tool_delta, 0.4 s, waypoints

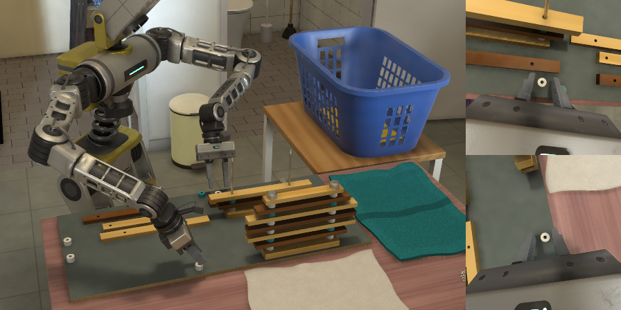R -78 1057 1382, 50 85 15, 29 0 -96, 33. L -35 1056 1721, 10 85 -52, -98 0 -19, 34. Base. Camera 1112, 0 49 87, 100 -1 0

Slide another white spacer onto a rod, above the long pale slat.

R500500500500500500499 L487501521500500500500
